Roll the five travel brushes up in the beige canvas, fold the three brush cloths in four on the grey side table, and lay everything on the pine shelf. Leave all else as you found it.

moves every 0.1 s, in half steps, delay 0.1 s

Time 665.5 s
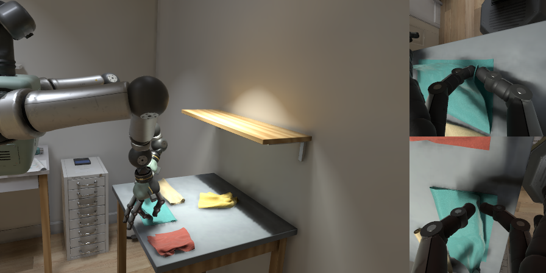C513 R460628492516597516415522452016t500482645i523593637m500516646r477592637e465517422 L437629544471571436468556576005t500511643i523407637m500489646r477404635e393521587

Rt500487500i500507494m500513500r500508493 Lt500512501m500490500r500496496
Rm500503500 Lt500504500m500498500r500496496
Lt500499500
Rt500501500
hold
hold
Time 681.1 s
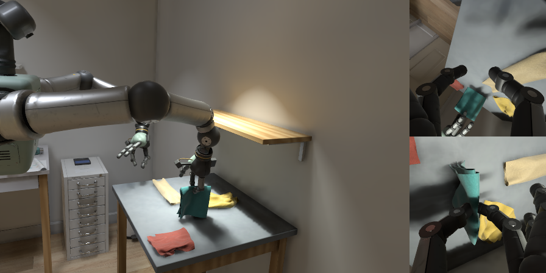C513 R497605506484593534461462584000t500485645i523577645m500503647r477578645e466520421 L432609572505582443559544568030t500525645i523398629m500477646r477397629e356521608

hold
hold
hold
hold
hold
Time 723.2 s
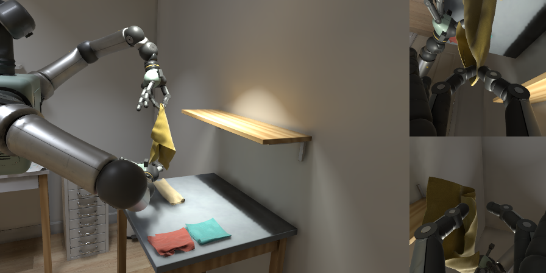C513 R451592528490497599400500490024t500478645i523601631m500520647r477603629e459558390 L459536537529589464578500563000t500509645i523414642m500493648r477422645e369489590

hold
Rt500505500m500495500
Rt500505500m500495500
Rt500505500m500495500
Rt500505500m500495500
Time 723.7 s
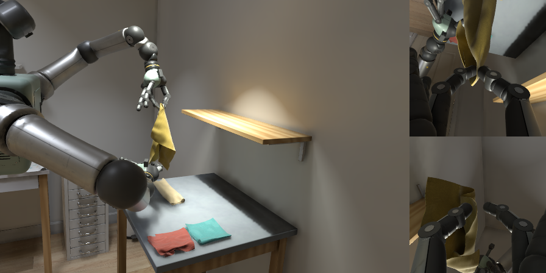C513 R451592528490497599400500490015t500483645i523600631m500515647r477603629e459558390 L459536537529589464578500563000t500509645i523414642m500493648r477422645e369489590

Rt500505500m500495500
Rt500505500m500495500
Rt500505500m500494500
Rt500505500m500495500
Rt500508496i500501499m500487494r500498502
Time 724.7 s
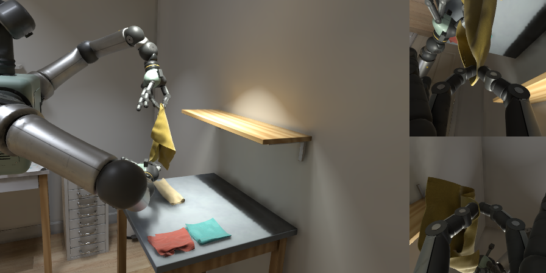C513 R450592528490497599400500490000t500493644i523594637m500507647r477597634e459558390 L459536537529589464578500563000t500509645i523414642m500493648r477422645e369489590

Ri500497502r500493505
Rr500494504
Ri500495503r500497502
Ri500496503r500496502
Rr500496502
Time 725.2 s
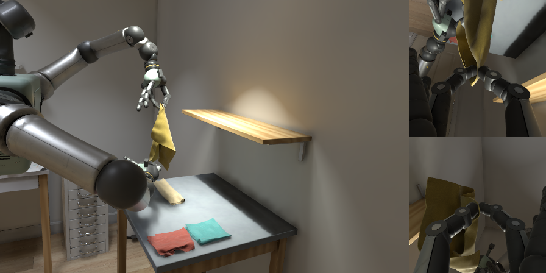C513 R451592528490497599400500490000t500493644i523589640m500507647r477589640e459558390 L459536537529589464578500563000t500509645i523414642m500493648r477422645e369489590

Ri500498501
Ri500502499r500496502
Rr500495502
Ri500500499
Ri500500499r500496502
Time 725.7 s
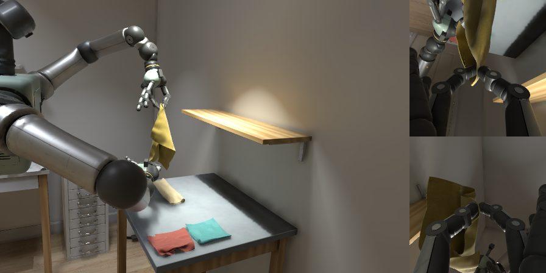C513 R451592528490497599400500490000t500493644i523588641m500507647r477583643e459558390 L459536537529589464578500563000t500509645i523414642m500493648r477422645e369489590

R502498494497500501500i500499500r500497502 L497500501
R510492480491498499500i500495502e503472485 L495504504498502499500
R519486464485496497500i500493504r500498501e500450467 L492508509498504496500
R525480452478496497500r500499500e494436451 L490512512496506495500
R529476445475494498500i500495503e489430447 L487514516495506497500
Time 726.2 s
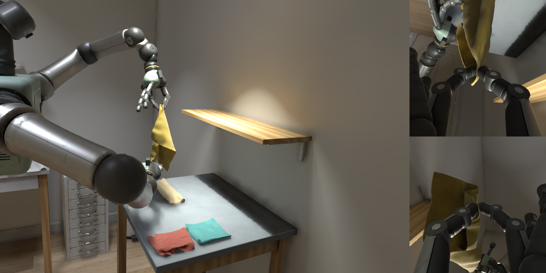C513 R453591524489503599401500489000t500493644i523583643m500507647r477578645e459553386 L459537538529588463579500562000t500509645i523414642m500493648r477422645e368490591

R527474448475494498500i500497501 L487518516495506497500
R527472455473494497500i500499500 L489516517495506497500
R524470463474492495500i500499500 L489516517495506497500
R521468471474492495500 L489518517497504498500
R519466474474494495500 L489518517497504498500
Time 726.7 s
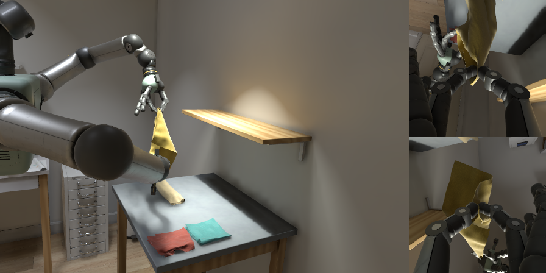C513 R460586512485524596401500485000t500493644i523578645m500507647r477578645e456536374 L456541542530585457582500557000t500509645i523414642m500493648r477422645e363495597

R517464478473494494500 L490516520496506495500
R516464482473494494500 L489518521496504495500
R517460485473494494500 L486518522495504497500
R516458487473494494500e502438523 L489518521495504497500
R513458487474494495500 L490518520497504498500
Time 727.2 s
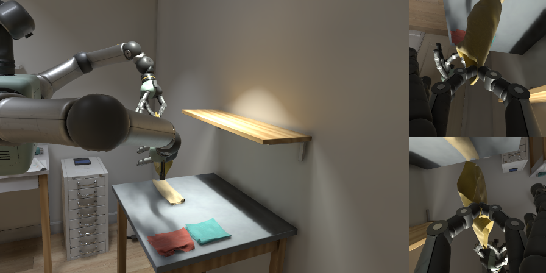C513 R465577505482549585402500478000t500495643i523578645m500506647r477578645e454522373 L454547548531582452585500553000t500509645i523414642m500493648r477422645e358501601

R514456490473494494500t500522487 L489520517497504498500
R513458492473494494500 L491518513495504497500
R509458497476492494500 L492520512495504497500
R507458500477492492500 L495522508495504497500
R505458503475492491500 L496522502495504497500
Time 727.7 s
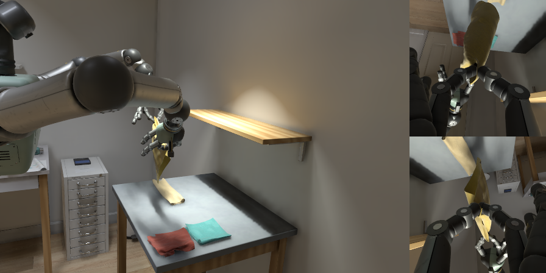C513 R469566502480569569404500473000t500495643i523578645m500506647r477578645e454507381 L452552552531580448587499550000t500509645i523414642m500493648r477422645e355506605

R504460505474492492500 L498522499495504497500
R504458505474492492500 L498524499495504497500
R503460507477492492500 L498524499494504498500
R503460507478494490500 L498526496494506498500
R503458507475494491500 L498528496495506497500e503512502
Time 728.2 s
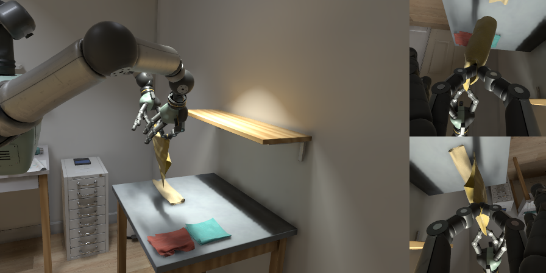C513 R471556503482585550406500466000t500495643i523578645m500506647r477578645e452491395 L452559553530576442589500547000t500509645i523414642m500493648r477422645e353511607

R502458508473494490500 L501528496495504497500
R500462512476494489500 L502526494495504497500
R498466511479494491500 L500526493495504497500
R500472507483496494500 L500520493495502497500
R499478504487496494500 L500514493497502498500
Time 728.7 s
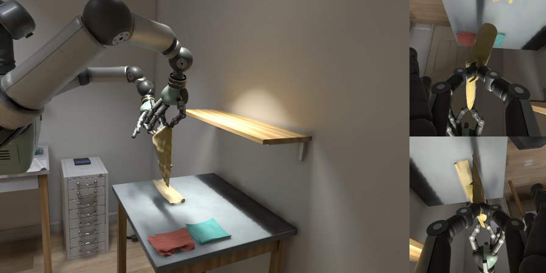C513 R472546506488595529408500461000t500495643i523578645m500506647r477578645e445476414 L452567551529572437591500542000t500509645i523414642m500493648r477422645e353515608

R499484502491498496500 L502510494498502499500
hold
R499498497498500499500
hold
L498498496
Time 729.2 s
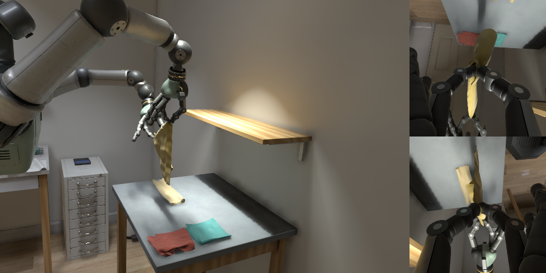C513 R472543507490597522409500460000t500495643i523578645m500506647r477578645e441472422 L453569551529571436591500541000t500509645i523414642m500493648r477422645e354517608

hold
hold
hold
hold
R499500494 L501498496
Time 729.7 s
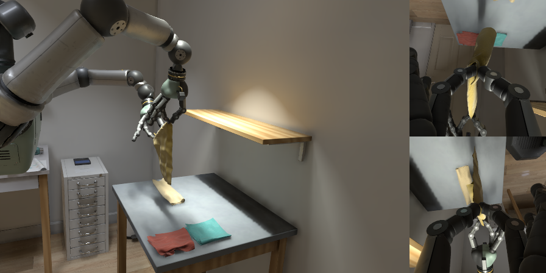C513 R472543507490597522409500460000t500495643i523578645m500506647r477578645e441472422 L453569551529571436591500541000t500509645i523414642m500493648r477422645e354517608

R500500493 L500498493
L499498494
R499498497
hold
hold
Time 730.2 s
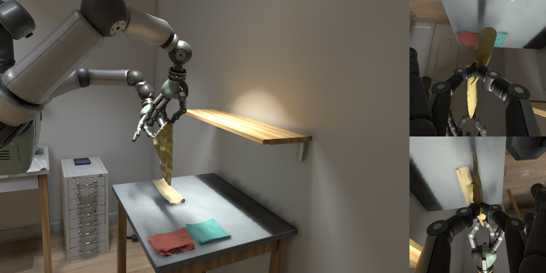C513 R473543506490597522409500460000t500495643i523578645m500506647r477578645e441472422 L453569550529571436591500541000t500509645i523414642m500493648r477422645e354517608

hold
Lt500479488i500497498m500533478r500496498
Lt500496496i500492495m500511492r500485492
Lt500511499i500486489m500490498r500483490
Lt500514500m500486499
Lt500516500i500490492m500484500r500487490
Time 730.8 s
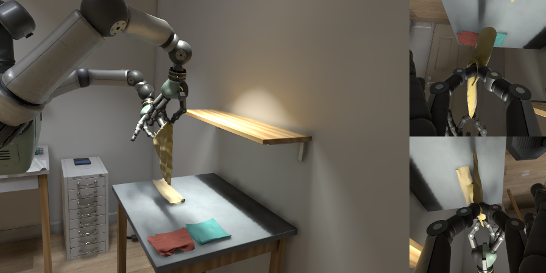C513 R473543507490597522409500460000t500495643i523578645m500506647r477578645e441472422 L453569550529571436591500541000t500510644i523408637m500492646r477411639e354517608

Lt500510501i500494495m500490501
Lt500504500m500496500r500493494
hold
Lt500499500m500501500
Li500498498
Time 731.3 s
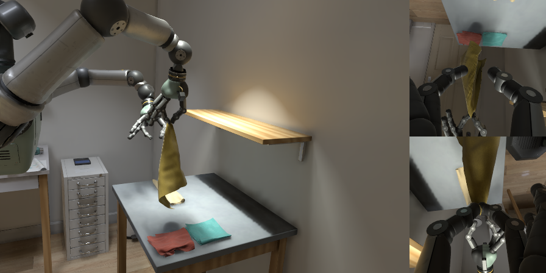C513 R473543507490597522409500460000t500495643i523578645m500506647r477578645e441472422 L453569550529571436591500541027t500523645i523399630m500478646r477398630e354517608

Lr500499500
hold
hold
L493494510498500499500
L487492523497500498500
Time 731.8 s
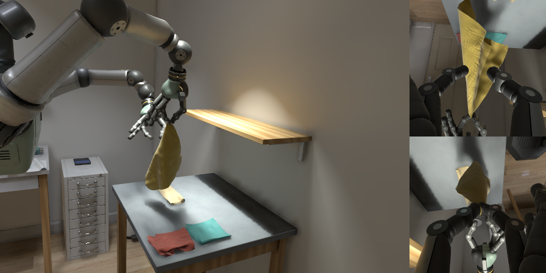C513 R473543507490597522409500460000t500495643i523578645m500506647r477578645e441472422 L453569550529571436591500541026t500523645i523399631m500479646r477397629e354517608

L483498534492500497500
L479510536489502495500
L484530528489502495500
L491546513491500496500
L497552501491500496500
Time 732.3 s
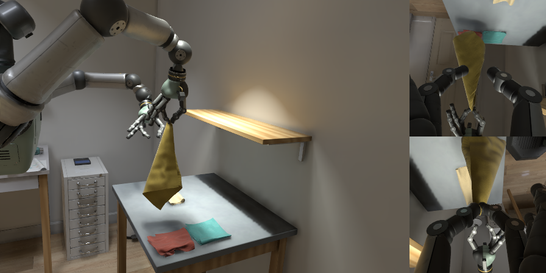C513 R472543507490597522409500460000t500495643i523578645m500506647r477578645e441472422 L449572559531565430591500541026t500523645i523399631m500479646r477397629e347521610

L499554494491500496500
L502550489493500496500
L505550482493500496500e511522498
Re495496504 L509546472493500496500
L512542467495498497500
